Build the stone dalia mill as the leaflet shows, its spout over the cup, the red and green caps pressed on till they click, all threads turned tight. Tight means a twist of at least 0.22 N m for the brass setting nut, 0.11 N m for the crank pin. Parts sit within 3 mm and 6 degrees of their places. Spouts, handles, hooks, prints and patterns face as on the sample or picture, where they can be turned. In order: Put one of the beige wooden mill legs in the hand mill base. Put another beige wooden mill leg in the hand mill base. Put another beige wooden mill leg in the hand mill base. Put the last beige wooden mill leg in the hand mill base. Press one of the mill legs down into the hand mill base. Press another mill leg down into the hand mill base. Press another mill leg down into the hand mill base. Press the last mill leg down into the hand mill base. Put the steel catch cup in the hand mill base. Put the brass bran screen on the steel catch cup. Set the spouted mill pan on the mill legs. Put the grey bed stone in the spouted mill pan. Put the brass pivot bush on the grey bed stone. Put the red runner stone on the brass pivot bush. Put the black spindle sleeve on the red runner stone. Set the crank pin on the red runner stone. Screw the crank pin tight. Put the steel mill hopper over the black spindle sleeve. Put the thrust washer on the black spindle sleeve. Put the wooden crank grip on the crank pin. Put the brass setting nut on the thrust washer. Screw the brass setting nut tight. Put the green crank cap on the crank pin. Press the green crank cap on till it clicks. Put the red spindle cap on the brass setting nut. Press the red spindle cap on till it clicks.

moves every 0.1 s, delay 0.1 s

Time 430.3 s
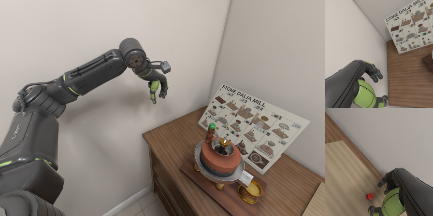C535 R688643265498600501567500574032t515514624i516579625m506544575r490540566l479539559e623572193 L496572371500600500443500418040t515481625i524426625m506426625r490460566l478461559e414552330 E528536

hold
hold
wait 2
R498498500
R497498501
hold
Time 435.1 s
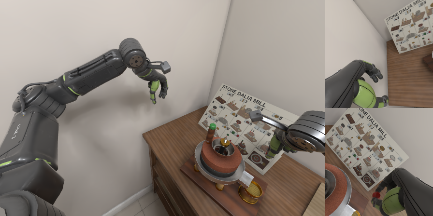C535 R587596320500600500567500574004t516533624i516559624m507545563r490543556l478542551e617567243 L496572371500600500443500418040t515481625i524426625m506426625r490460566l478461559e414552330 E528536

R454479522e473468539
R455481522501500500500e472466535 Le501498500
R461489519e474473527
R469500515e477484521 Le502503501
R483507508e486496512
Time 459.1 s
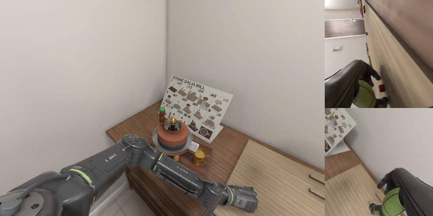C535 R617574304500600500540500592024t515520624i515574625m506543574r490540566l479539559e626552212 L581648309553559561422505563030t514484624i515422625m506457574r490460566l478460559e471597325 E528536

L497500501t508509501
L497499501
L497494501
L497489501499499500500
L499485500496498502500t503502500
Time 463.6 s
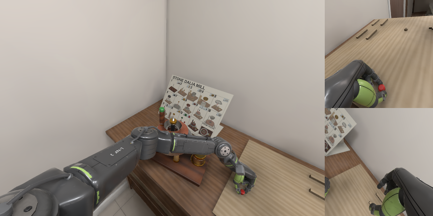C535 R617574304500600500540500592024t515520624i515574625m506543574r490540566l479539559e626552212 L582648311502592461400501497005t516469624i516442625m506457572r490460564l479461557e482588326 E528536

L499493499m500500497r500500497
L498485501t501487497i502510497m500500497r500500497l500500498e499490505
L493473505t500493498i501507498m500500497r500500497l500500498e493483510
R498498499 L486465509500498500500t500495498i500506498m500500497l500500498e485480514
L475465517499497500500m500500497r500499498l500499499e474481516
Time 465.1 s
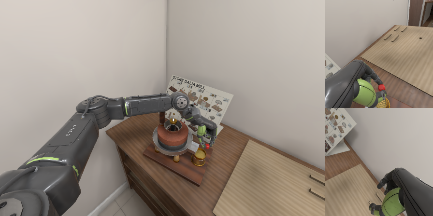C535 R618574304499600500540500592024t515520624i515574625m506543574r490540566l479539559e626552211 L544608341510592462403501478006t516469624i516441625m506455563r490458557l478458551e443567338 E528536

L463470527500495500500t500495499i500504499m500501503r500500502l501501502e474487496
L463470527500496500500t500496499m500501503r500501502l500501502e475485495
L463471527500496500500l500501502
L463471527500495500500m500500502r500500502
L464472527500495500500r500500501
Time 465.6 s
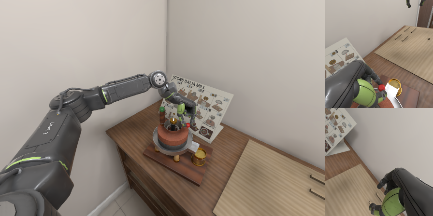C535 R618573304500600500540500592024t515520624i515574625m506543574r490540566l479539559e626552212 L523590359514592464405501468006t516469624i516440626m506456567r490459559l478460554e427558335 E528536

L467483523500496501500
L474494519500496501500
L485505511
L494510503
L499508499
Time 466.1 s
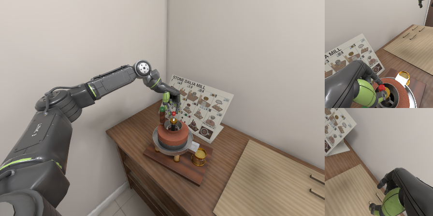C535 R618573304500600500540500592024t515520624i515574625m506543574r490540566l479539559e626552212 L512588367515592464407501463006t516469624i516440626m506456568r490459560l478460554e422558334 E528536

hold
hold
hold
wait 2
L501499498
hold
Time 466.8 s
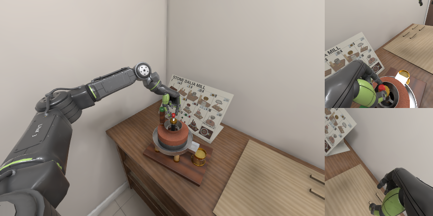C535 R618573304500600500540500592024t515520624i515574625m506543574r490540566l479539559e626552212 L512590367515592464407500463006t516469624i516440626m506456568r490459560l478460554e422559334 E528536

L501499498
hold
hold
L499501499500500498500
L499504500501500496500
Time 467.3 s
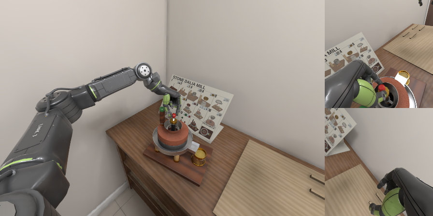C535 R618573304500600500540500592024t515520624i515574625m506543574r490540566l479539559e626552212 L513590367515592464407501463006t516469624i516440626m506456568r490459560l478460554e422559334 E528536

L498506500
L499506499500500498500
L499505498
L499505499500500500500
hold
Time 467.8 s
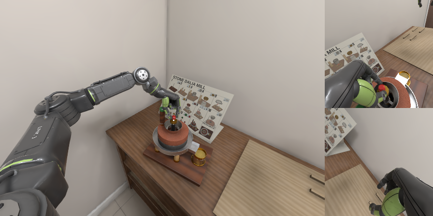C535 R618573304500600500540500592024t515520624i515574625m506543574r490540566l479539559e626552212 L513593367519592465407505463006t516469624i516440626m506456568r490459560l478460554e420561333 E528536

L500500499
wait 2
Lt500498499i501502499
Lt500499500i500501500
Lt500502500i500498500
Lt500504500i499496500
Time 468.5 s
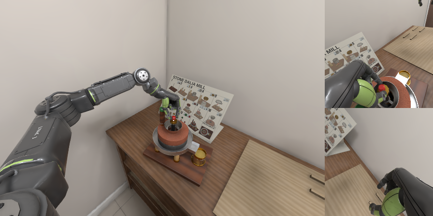C535 R618573304500600500540500592024t515520624i515574625m506543574r490540566l479539559e626552212 L513593367518592465407504463007t516470624i516440626m506456568r490459560l478460554e420561333 E528536

Lt500511500i499487500m500500502r500500502l500500501
Lt500521500i500481500m500501503r500501503l500501502
Lt500529500i499471500m500501504r500502503l501502503
Lt500529499i500469499m500501503r500501503l501501503
Lt500520499m500500503
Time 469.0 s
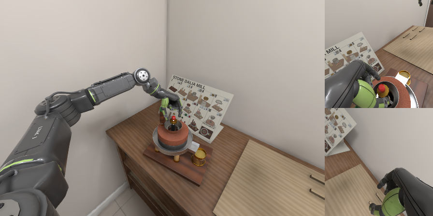C535 R618573304500600500540500592024t515520624i515574625m506543574r490540566l479539559e626552212 L513594367518592465407504463045t516495625i515414626m506457571r490460563l479462557e420561333 E528536

Lr500500502
Lt499505499i500495499m500499502r500500502l500500501
Ll500500501
hold
hold
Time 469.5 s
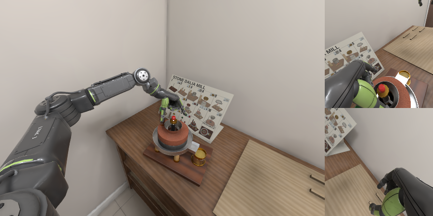C535 R618573304500600500540500592024t515520624i515574625m506543574r490540566l479539559e626552212 L513594367518592465407504463070t515511623i515396624m506456574r490460566l479461559e420561333 E528536

L498498496504500502500t500497501i500502501e497493499
L497497493509500505500t500497501l500500501
L495494490513500507500
L495494488516500508500
L495494489517499508500
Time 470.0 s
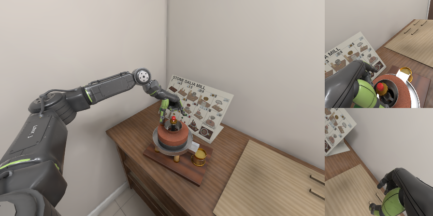C535 R618574304500600500540500592024t515520624i515574625m506543574r490540566l479539559e626552211 L511593365511597479407503463068t515509624i515397625m506456574r490460566l478461560e416557331 E528536

L495497489516499508500
L496506492511500506500
L497514494506500504500
L498517497
L498515498500500501500
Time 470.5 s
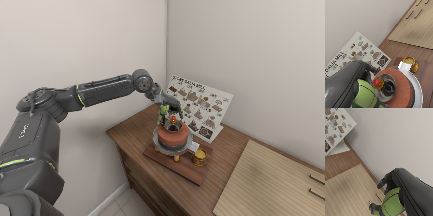C535 R618574304500600500540500592024t515520624i515574625m506543574r490540566l479539559e626552212 L509595362501600500407501463067t515509624i515397625m506456574r490460566l478461560e414556330 E528536

L498512498499501502500
L498510497
L497514497497500503500
L496517497496500504500
L495518497
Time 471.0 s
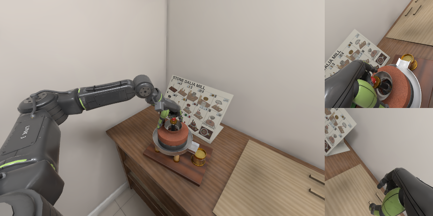C535 R618574304500600500540500592024t515520624i515574625m506543574r490540566l479539559e626552213 L509599362500600500407500463067t515509624i515397625m507456573r490460566l478461560e414557331 E528536

L495519497496500504500m499501501
L495518497496500504500
L495516497497500503500m499501502
L497508498498500501500
L498499499499500500500
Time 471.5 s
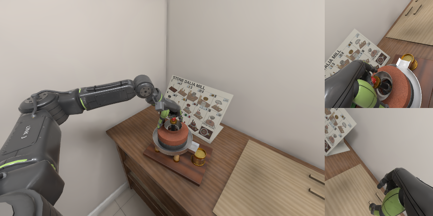C535 R618574304500600500540500592024t515520624i515574625m506543574r490540566l479539559e626552213 L509599363501600501407501463067t515509624i515397625m506456574r490460566l478461560e414558331 E528536

L499492499
L500487499
L500489499500500500500m501500500
L500495498
hold
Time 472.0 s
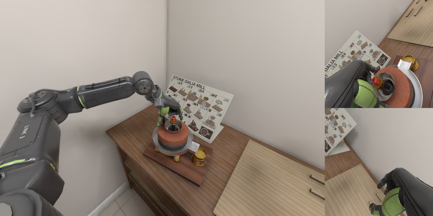C535 R618574304500600500540500592024t515520624i515574625m506543574r490540566l479539559e626552212 L509596362501600500407501463067t515509624i515397625m506457575r490460566l478461560e414557330 E528536

Lm500499499
L499498500
L499493499
L500486499e501492500
L500475499
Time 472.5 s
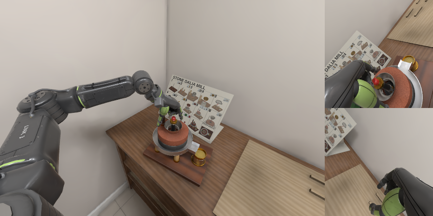C535 R618574304500600500540500592024t515520624i515574625m506543574r490540566l479539559e626552212 L509594362501600500407501463067t515509624i515397625m506456574r490460566l478461560e414555330 E528536

L499465499
L494457499
L486456498
L472465497
L461475496
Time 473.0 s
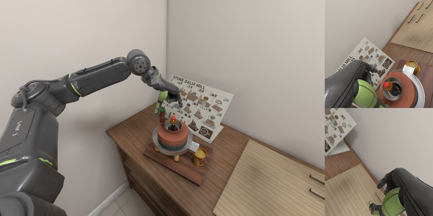C535 R618573304500600500540500592024t515520624i515574625m506543574r490540566l479539559e626552212 L506576362501600501407501463067t515509624i515397625m506456574r490460566l478461560e414549330 E528536

L457482496
L461487496
L473491497
L484494498
L493496499
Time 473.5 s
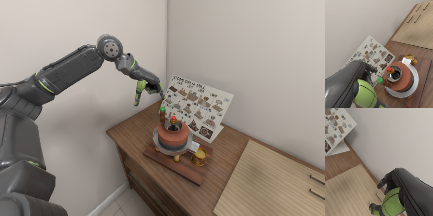C535 R618573304500600500540500592024t515520624i515574625m506543574r490540566l479539559e627552212 L487567361501600501407501463067t515509624i515397625m506456574r490460566l478461560e402549322 E528536

hold
hold
hold
hold
hold
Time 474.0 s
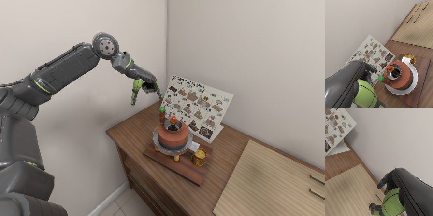C535 R618573304500600500540500592024t515520624i515574625m506543574r490540566l479539559e626552212 L485567361501600501407501463067t515509624i515397625m506456574r490460566l478461560e401549321 E528536

hold
hold
hold
hold
hold
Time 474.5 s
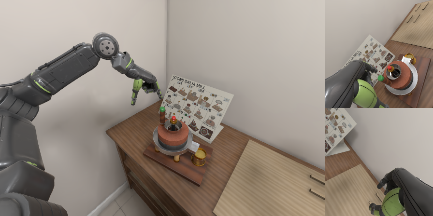C535 R618573304500600500540500592024t515520624i515574625m506543574r490540566l479539559e626552212 L485567361501600500407501463067t515509624i515397625m506456574r490460566l478461560e401549321 E528536

done
